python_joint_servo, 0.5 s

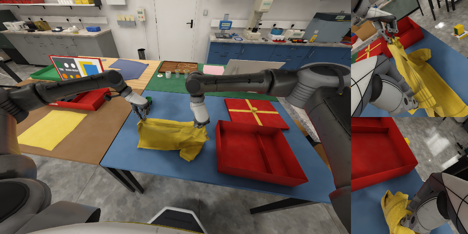R joints 88 36 -82 105 109 -93 -124, 548 -44 158, 23 13 -96, -84 -47 -26, 0, tips 17 40 135, 18 58 136, 7 49 67, -11 46 60. L joints 58 73 -57 111 116 -64 -45, 547 258 159, -9 0 -100, -1 100 0, 0, tips 17 -41 135, 18 -58 136, 7 -48 68, -11 -46 60. Torso joints 747. Base. Head 9 46. Camera 136 14 627, 69 10 -72, 15 -99 0
right.servo_j([1.542, 0.623, -1.423, 1.831, 1.911, -1.622, -2.167])
right.gripper.move(0.000)
right.move_thumb(0.017, 0.040, 0.135)
right.move_index(0.018, 0.058, 0.136)
right.move_middle(0.007, 0.049, 0.067)
right.move_ring(-0.011, 0.046, 0.060)
left.servo_j([1.004, 1.277, -0.989, 1.946, 2.025, -1.113, -0.792])
left.gripper.move(0.000)
left.move_thumb(0.017, -0.041, 0.135)
left.move_index(0.018, -0.058, 0.136)
left.move_middle(0.007, -0.048, 0.068)
left.move_ring(-0.011, -0.046, 0.060)
torso.move(0.747)
base.move(0.000, 0.000, 0.000)
head.move(0.149, 0.799)

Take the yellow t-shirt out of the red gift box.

right.servo_j([1.465, 0.599, -1.461, 1.740, 1.727, -1.523, -2.217])
right.move_thumb(0.021, 0.072, 0.120)
right.move_index(0.024, 0.025, 0.120)
right.move_middle(0.007, 0.048, 0.068)
right.move_ring(-0.011, 0.045, 0.061)
left.servo_j([0.974, 1.158, -1.010, 1.779, 1.939, -1.089, -0.899])
left.move_thumb(0.021, -0.074, 0.120)
left.move_index(0.024, -0.025, 0.120)
head.move(0.148, 0.799)
